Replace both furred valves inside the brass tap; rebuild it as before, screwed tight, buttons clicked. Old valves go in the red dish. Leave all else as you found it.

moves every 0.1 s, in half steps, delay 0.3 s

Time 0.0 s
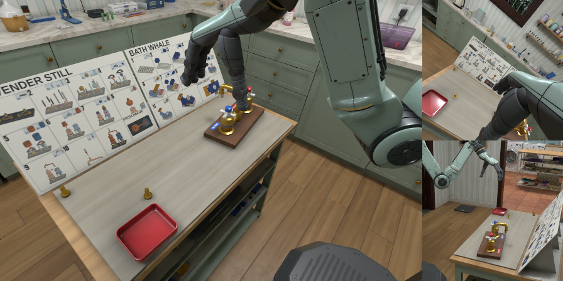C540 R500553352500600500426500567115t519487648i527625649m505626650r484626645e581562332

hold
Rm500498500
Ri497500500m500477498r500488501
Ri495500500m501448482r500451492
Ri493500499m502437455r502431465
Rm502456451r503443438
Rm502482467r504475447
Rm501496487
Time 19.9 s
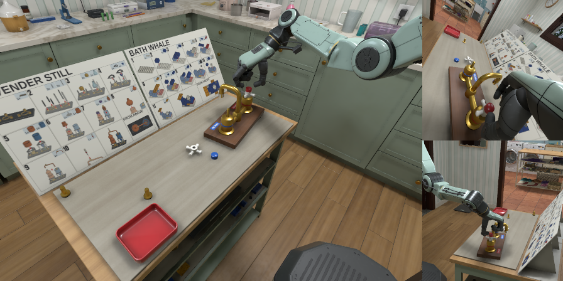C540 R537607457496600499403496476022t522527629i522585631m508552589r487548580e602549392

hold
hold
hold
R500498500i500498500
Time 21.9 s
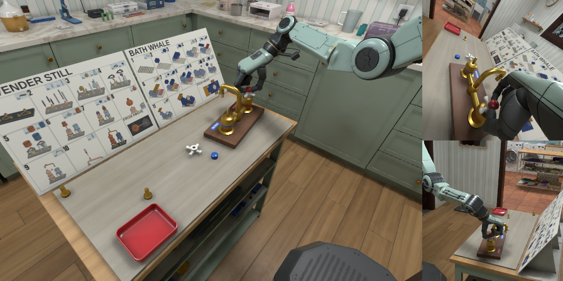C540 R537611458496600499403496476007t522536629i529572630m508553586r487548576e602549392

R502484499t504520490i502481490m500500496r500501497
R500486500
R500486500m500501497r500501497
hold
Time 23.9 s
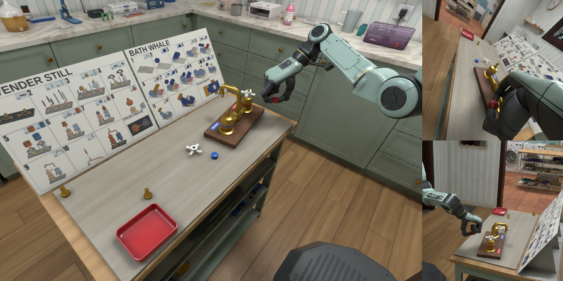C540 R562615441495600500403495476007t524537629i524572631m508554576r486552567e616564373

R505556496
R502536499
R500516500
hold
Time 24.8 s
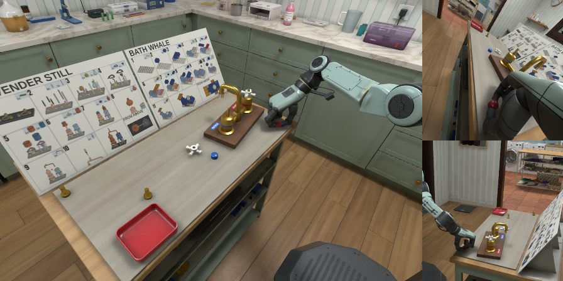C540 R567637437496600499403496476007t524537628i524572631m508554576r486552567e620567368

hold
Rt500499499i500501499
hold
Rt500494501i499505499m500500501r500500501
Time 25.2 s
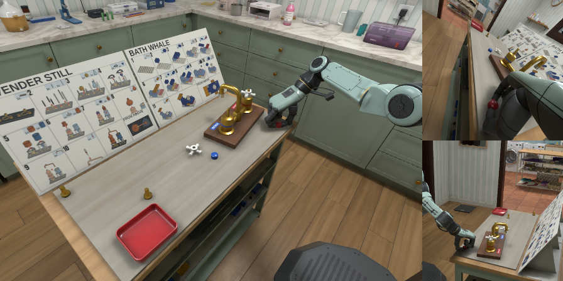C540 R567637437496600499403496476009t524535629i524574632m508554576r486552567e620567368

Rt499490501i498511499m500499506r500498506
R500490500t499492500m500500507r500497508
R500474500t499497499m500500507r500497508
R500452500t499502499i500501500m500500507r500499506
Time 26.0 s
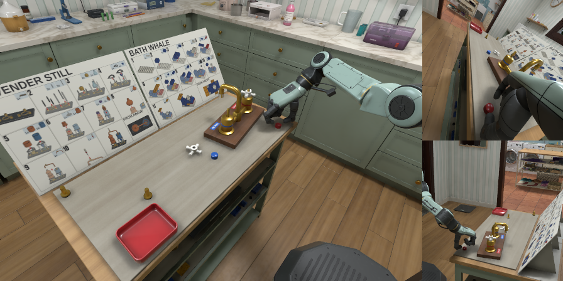C540 R567631437496600499403496476024t523526629i522585630m508553586r487548577e620567367

R449414533498492501500
R428444547498494501500
R416472555498494501500
R414488555500494500500
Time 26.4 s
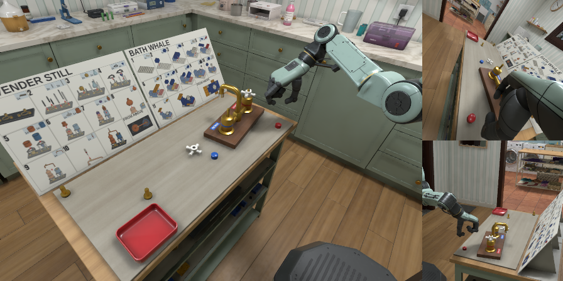C540 R563610439496600500404496473022t522528628i523585630m508552589r487548579e617565371

R421498551500494500500
R439506540
R458508527
R481506514502500501500
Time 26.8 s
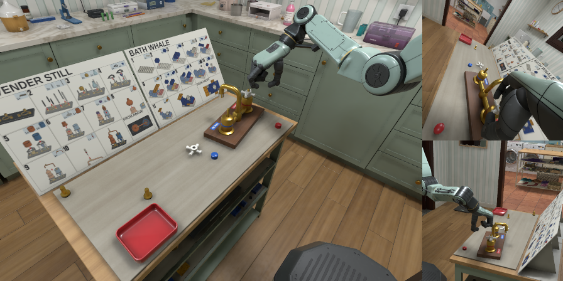C540 R546602451497600498405496468022t522528628i523585630m508552589r487548580e607554387

R495502504
hold
hold
R500520500
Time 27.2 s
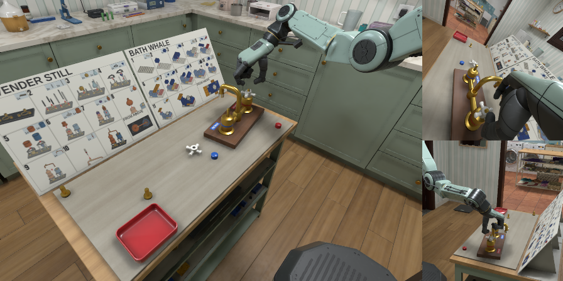C540 R537603457497600498406496466022t522528628i523585630m508552589r487548580e600545395

R500540500
R500546500
R500542500
R499536498
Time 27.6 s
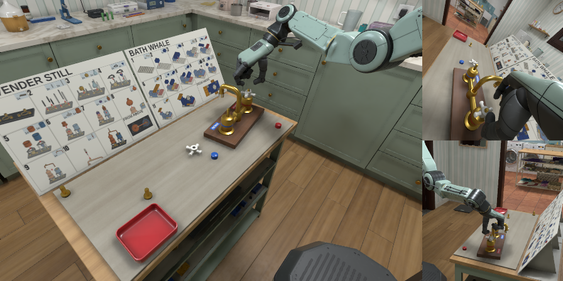C540 R536605457497600499406496466022t522528628i523585630m508552589r487548580e600545395

R499526498
R500514500
hold
Rm500500501
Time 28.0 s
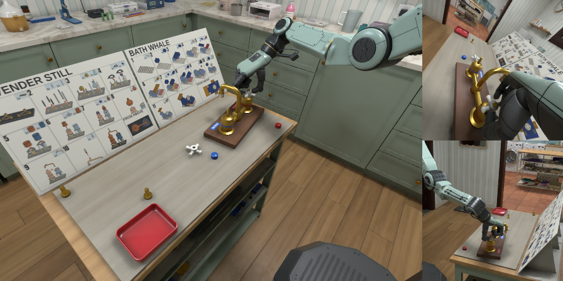C540 R536614457497600498406496466022t522528628i523585630m508552589r487548580e600544396

hold
Rt500501500i500499500
R499498498t500505500i500495500
hold
Ri501495500
R500502500i501495500
Rt500496500
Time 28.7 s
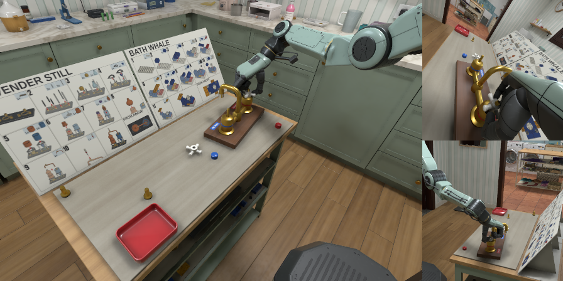C540 R536616457497600499406496466019t522529628i523583630m508552590r487548580e600544396

Rt500496500i500496500
Ri500496500
Ri500496500
Ri501496500
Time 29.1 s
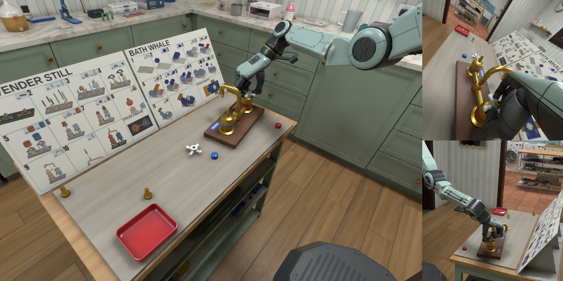C540 R536616457497600499406496466014t522531628i524577630m508552590r487548580e600544396

Ri500499500
Rt500505499i501496498m500500499r500500498
R502498499t501512496i502490494m500500496r500500496
R502488499t501518494i503484491
R500474500t501517494i503483491m500500496r500500496
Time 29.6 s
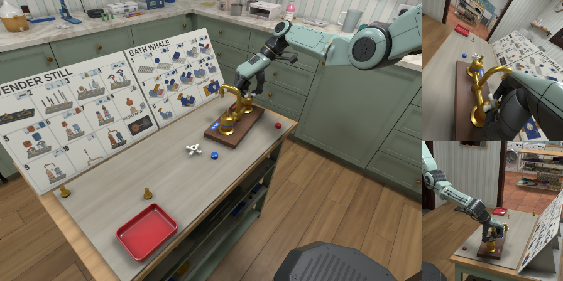C540 R536616457497600499406496466015t522528629i524573631m508552589r487548580e600544396

R500464500t502519492i504480489m500500496r500500497
R500458500t502519491i504479488m500500496r500500497
R500456500t502519490m500500496r500501497
R500450500m500500496r500501497
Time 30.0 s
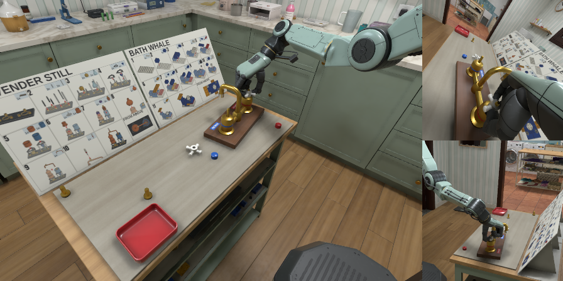C540 R536614457497600498406496466008t522534629i524571630m508552585r487548575e600545395

R500464500
Rm500501497r500501497
hold
hold
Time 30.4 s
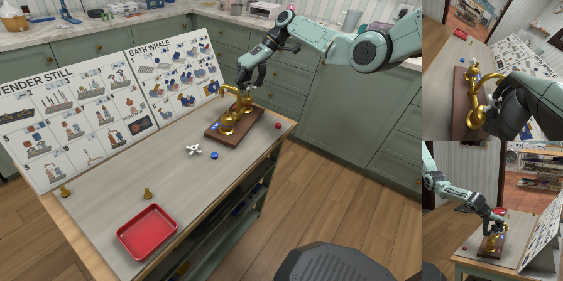C540 R536606457496600499406496466008t522535629i525572632m508552580r487549571e601546395

R498482499500502500500t502517491i502480488m500501498r500502499
R494462493500506500500t502514493i502482490
R478456481500510500500t502512494i501484491
R456454469500516500500t501508496i499488493r500500499
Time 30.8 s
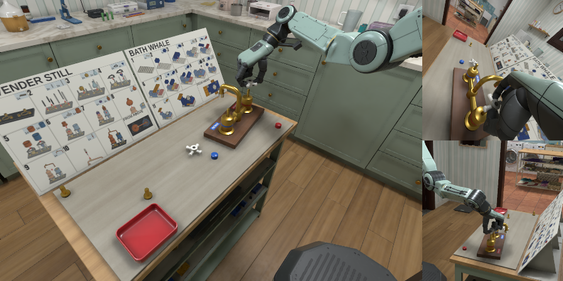C540 R536604457497600499406496466008t522535629i526572632m508553577r487550568e601546395

R428464450500522500500t501507496
R405482435500528500500t501508496i501488494
R397506429500534500500
R399526431500538500500
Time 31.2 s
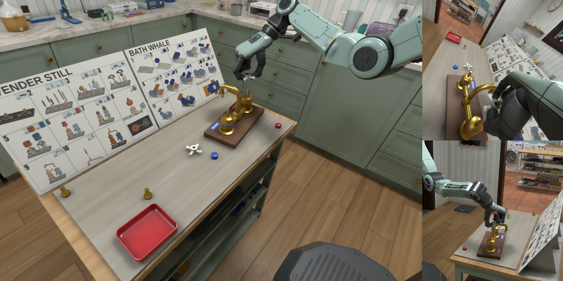C540 R531595453496600499404496474009t523535629i525572632m508554575r487552567e599549390

R404548433501540502500
R409564436501540502500
R415576441501538502500
R420584446502538501500
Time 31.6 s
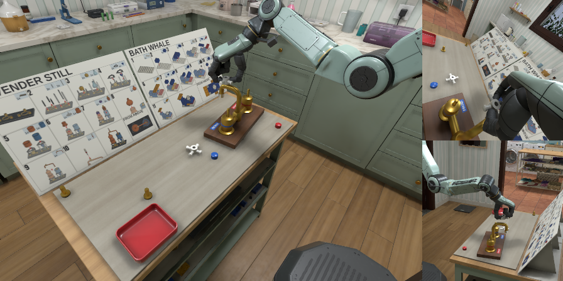C540 R510595439497600500400497499009t523535629i524572632m508554575r487552567e593555378

R425592448502536501500
R433596454502530501500
R451594466502524501500t500507496
R471586479502518501500
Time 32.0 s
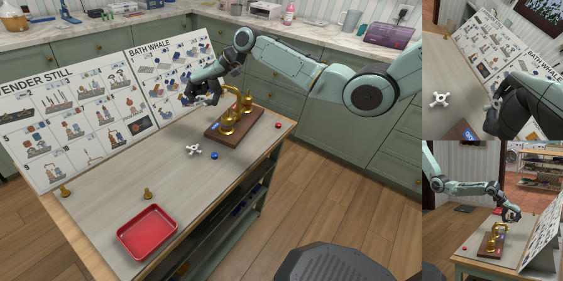C540 R490611426497600500404497528009t523535629i524572632m508554575r487552567e588558366

R489566491501510502500
R498542499
R502522501
R502508501t500505497i502490495
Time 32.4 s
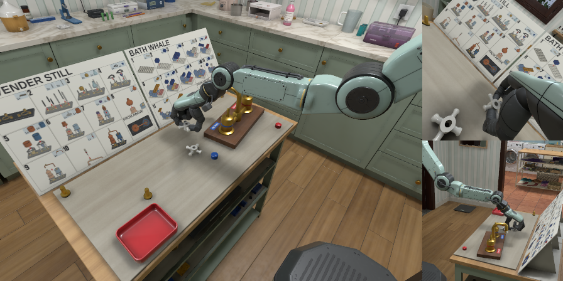C540 R479631418498600501411497546009t523535629i524572632m508554575r487552567e580556362

Rt500502498i502492496
Ri501493497m500500501r500500501
Rt500501499i501494498
R500502500i500498499m500499500r499500500
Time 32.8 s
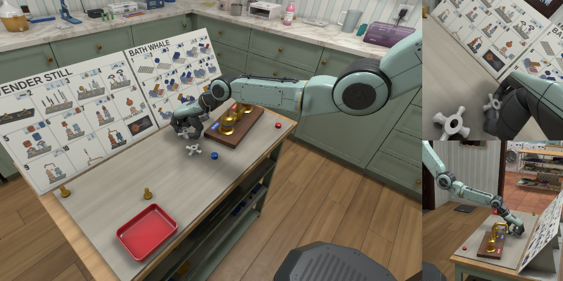C540 R479637418497600501412497547009t523535629i524572632m508554575r487552567e578554363

R500504500t500501500i500500499m500500499r500500499
R500504500t500499500i500500499
Ri500501500
R500502500t500498500
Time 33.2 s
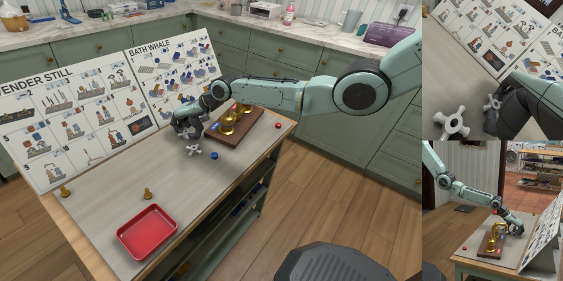C540 R479637418497600502412496547010t523534629i524573632m508554576r486552567e578554363

Rt500497500i500503500
Rt500493499i499509499m500499504r500499504
R500500500t499489499i498514499m500498508r500497507
R500494500t498487501i498515499m500498509r500497509
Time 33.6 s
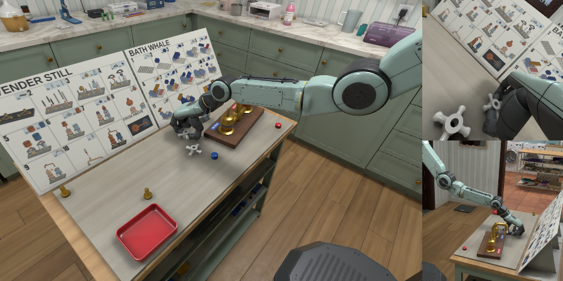C540 R479637418497600502412496547012t523533629i524574632m508554575r486552567e578554363

R500484500t498493500i499506500m500499508r500498508
R500472500t500501500i500499500m500501506
R500464500t500505499m500501504r500500503
R500464500t500505500
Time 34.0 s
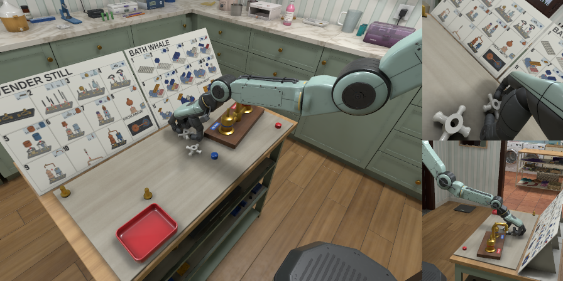C540 R479637418497600501412497547030t522522629i522588630m508552583r487549574e578554363

R500470500t500503500
R500482500
Rm500500501
hold
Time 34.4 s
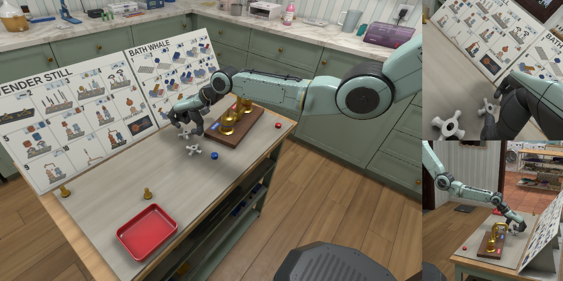C540 R479630418497600502412496547027t522524629i522587630m508553589r487548579e580556361

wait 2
Rt501498504i500504506m499500504
Rt501488515i501516516m498506526
Rt500474519i504528518m498533551
Rt500468513i508527511m501563551
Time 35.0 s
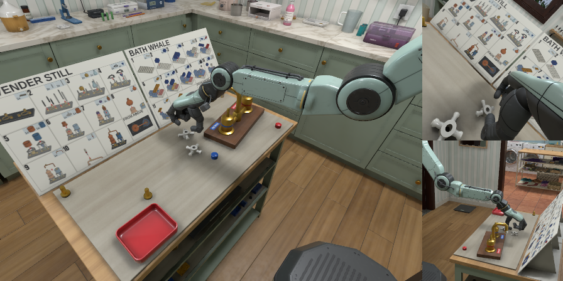C540 R479628418497600502412496547026t522525629i522587630m508553590r487548579e581556361

Rt499477504i507517502m501558529
Rt497489499i504508499m501539506
Rt497496499m501517500
hold
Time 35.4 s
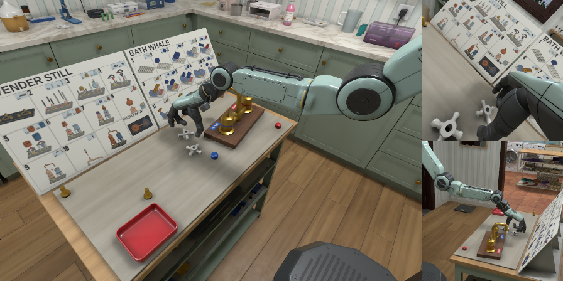C540 R479628418497600502412496547083t522499649i526618650m507585643r487548579e581556361

R500496500t500502501i500497501m500497500
R500474500t500506501i500493501m500491500
R501448502t500509501i500490501m500489500
R505416505t500511501i501490500m500489500
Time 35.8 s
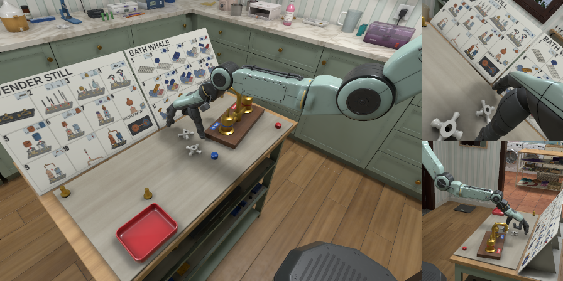C540 R479628418497600502412496547115t520488648i530625649m508625650r487548579e581556361

R512394507t500508500i501490499m500490499
R523384514499500498500t500506500i500490500m500490500
R536386525i500490500m500490500
R555412539t500502498i500495500m500495500
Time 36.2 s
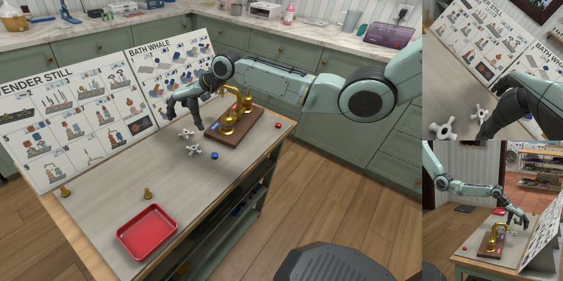C540 R479617418497600502412496547098t520496649i530614650m508613650r487548579e582558360

R572442548497498497500t500506499i500496500m500496500
R589472558t500509500i500497500
R601492569t500505500
R608502573499498496500t500505500
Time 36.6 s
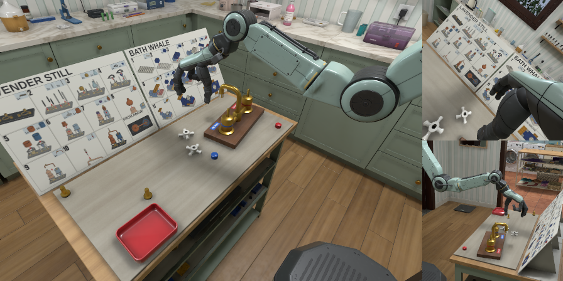C540 R487593423497600502412496547079t520503649i531602650m508601650r487548579e585558363

R610500573t500504500i500498500m500498500
R610504573t500501500i500499500m500499500
R607510570t500501500m501500500
R592528559499500496500i500501500m500501500
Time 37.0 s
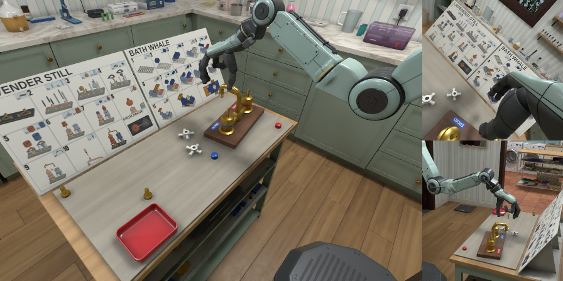C540 R508590437498600501411498546069t520511649i531599650m508599650r487548579e594560368

R569546547
R542552530
R518548514
R505530503
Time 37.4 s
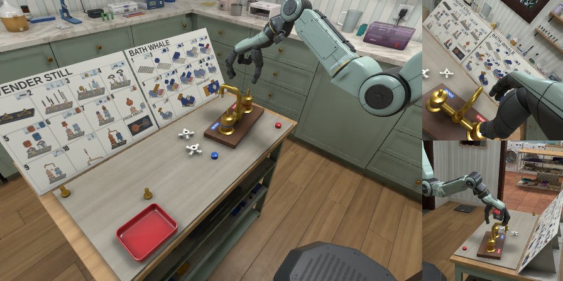C540 R531593452499600500411499545066t520513649i531598650m508598650r487548579e604561372

hold
hold
hold
R500522500t500502500i500498500m500498500
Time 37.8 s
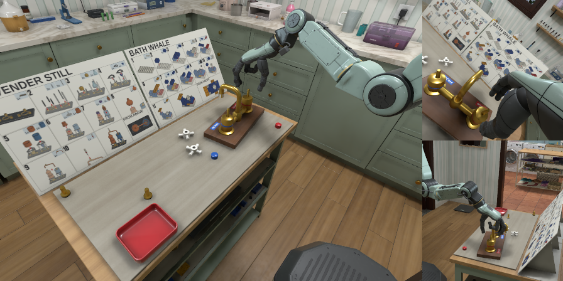C540 R537602456500600500411500546066t520513649i531599650m508599650r487548579e607562373

R501544502t500505500i500495500m500495500
R500552500
R500546500t500505500i500495500m500495500
R500536500t500504500i500495500m500495500
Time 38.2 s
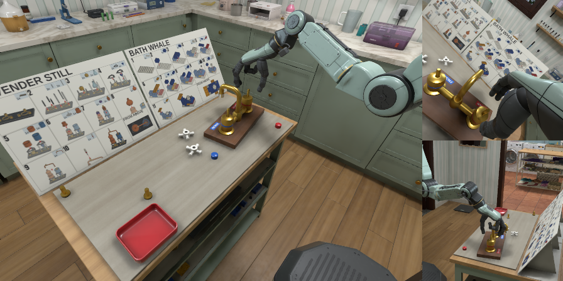C540 R537604456500600500411500546066t520514649i531598650m508598650r487548579e607562372

R500526500t499504500i500495500m500495500
Rt499504500i500494500m500495500
R500504500t500504500i500494500m500495500
R500500500t500504500i500494500m500495500
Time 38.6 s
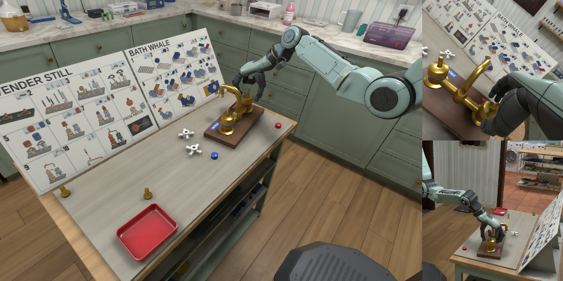C540 R537614456500600500411500545053t520520649i531592650m508592650r487548579e607563371

Rt500504500i500494500m500495500
Rt500499500i500499500m500495500
Rt500501500i500498500m500499500
Rt501508499i499496499m500498499r500500499
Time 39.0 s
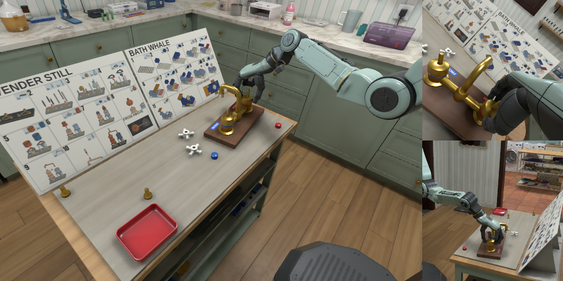C540 R537616456500600500411500546042t520524649i531585650m508585650r487548579e607563371

Rt501514498i499493498m500496498r500500496
Rt501517497i499492498m500494498
Rm500494498r500500496
Rt501516497i499491498m500492498r500500497
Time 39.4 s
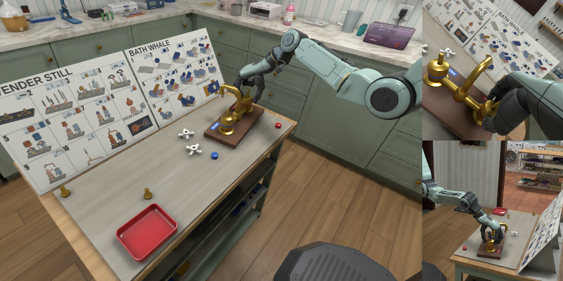C540 R537616456500600500411500546040t519524649i531583650m508583650r487548579e607563371

R500496500r500500497
R500482500r500501497
R500462500
R500440500r500501497
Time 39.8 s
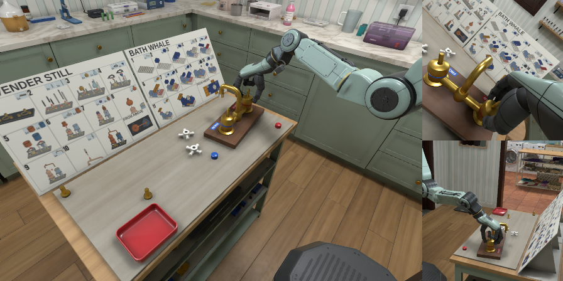C540 R537616456500600500411500546037t520526649i531582650m508583650r487548574e607563371

R501428498
R506432490500506500500r500501498
R512446478498512501500
R524464452498522501500r500502498
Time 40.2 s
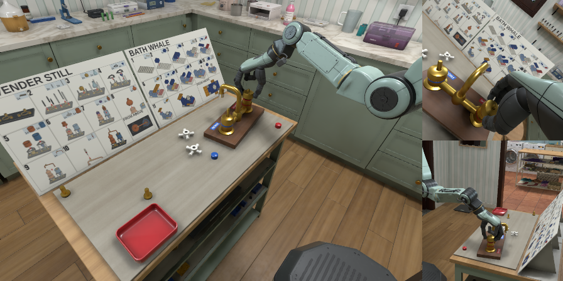C540 R537609456500600501411500546037t520526649i531582650m508582650r487549570e607563372

R535478432499534498500
R544492413499546498500
R548504403500554500500
R545530410499558498500
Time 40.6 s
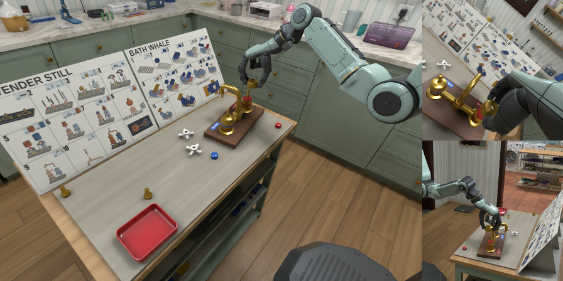C540 R540596451499600500416499554037t520526649i531582650m508582650r487551568e609565367

R538556427498560499500
R527582447498558499500
R517598466499554498500
R511602478500550500500
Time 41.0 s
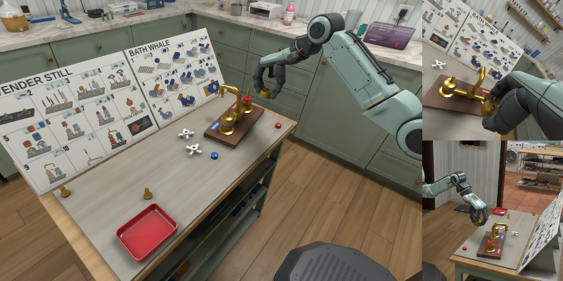C540 R550597431500600501443499582037t520526649i531582650m508582650r487552567e618573345

R506594486500540500500
R502580493500526500500
R501558498500514500500
R502534499
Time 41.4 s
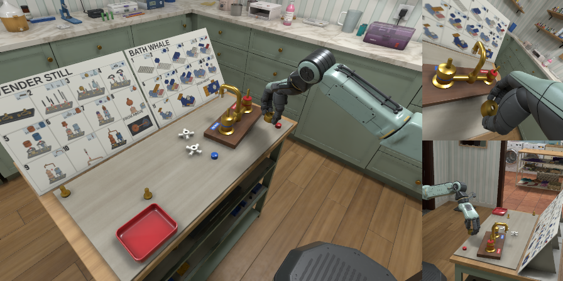C540 R554617423500600500482500598037t520526649i531582650m508582650r487552567e625575334

R500512500
R500502500
hold
hold
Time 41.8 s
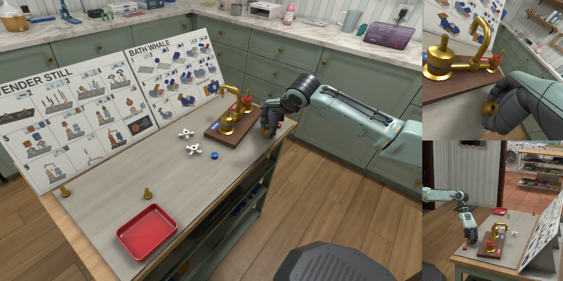C540 R555631422500600500495500600037t520526649i531582650m508582650r487552567e625575334

R500504500t500510498i499495499m500496498
R500508500t500502500i500499500m500499500
Rt500499500i500501500m500501500
hold
Rt500499500i500501500m500501500
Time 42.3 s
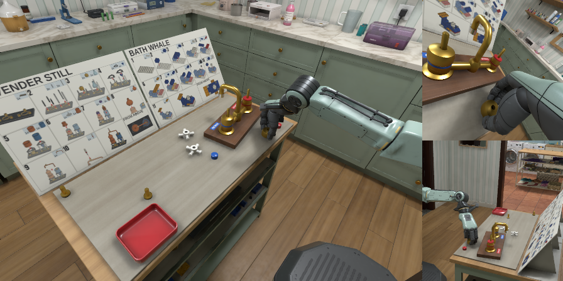C540 R555631422500600500495500600037t520526649i531582650m508582650r487552567e625575334

Ri500501500m500501500
Rt500496500i500504500m500504500
Rt500494500i500509500m500508500r500498505
R500490500t500492500i500511500m500511500r500498506
R500476500t500495500r500499506
R500458500t500498500r500499507
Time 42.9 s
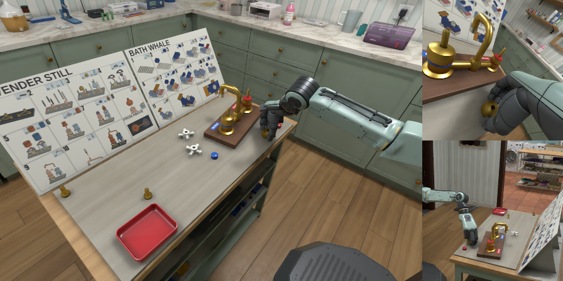C540 R555632422500600500495500600044t519523649i531585650m508585650r487552567e625575334

R499438502r500499506
R492418515500504500500
R482408532499506498500r500499502
R470414556499508498500
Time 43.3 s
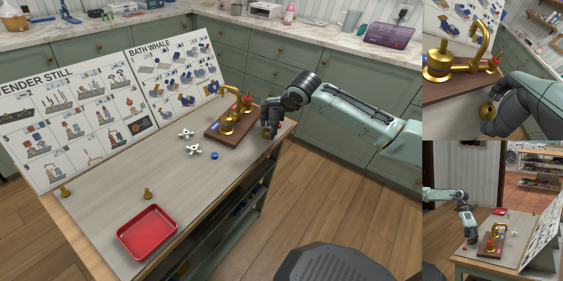C540 R555627422500600500495500600061t519516649i531596650m508596650r487550575e625575334

R460428578500508500500
R455446592500510500500
R452460595500510500500
R456474585500506500500
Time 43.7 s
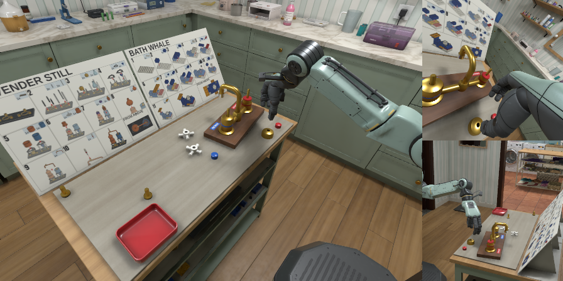C540 R551608429500600500499500600061t519516649i531596650m508596650r487548579e617573342

R462488573500504500500
R474508549502504499500
R485520527
R494516510
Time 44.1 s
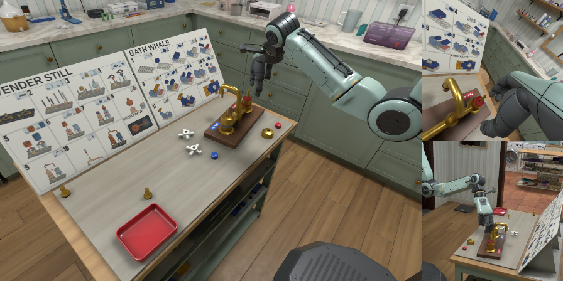C540 R541599449500600499505501600061t519516649i531596650m508596650r487548580e601566359

hold
R502502499
hold
hold
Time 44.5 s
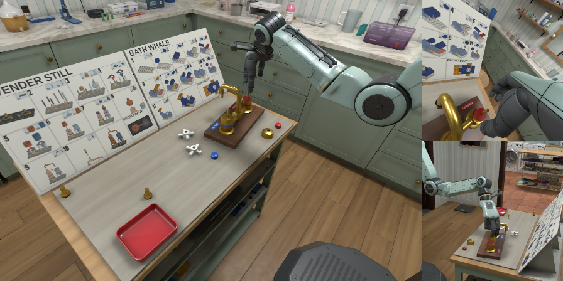C540 R537601456501600500507500600061t519516649i531596650m508596650r487548580e597563365

hold
R500524500t500504500i500496500m500496500
R500546500t500505500i500495500m500495500
R500556500t500505500i500495500m500494500
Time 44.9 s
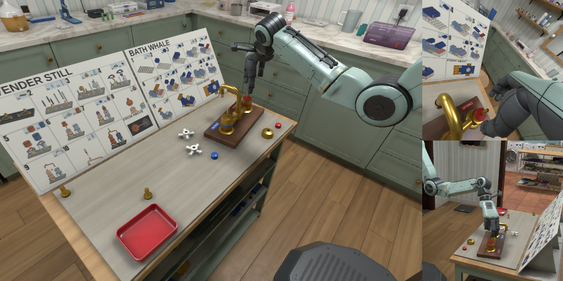C540 R537602456500600500507500600061t519516649i531596650m508596650r487548580e597563364

R500554500t500504500i500494500m500494500
R502544499t500504500i500494500m500494500
R502528499t500504500i500494500m500494500
R500512500t500505500i500494500m500494500
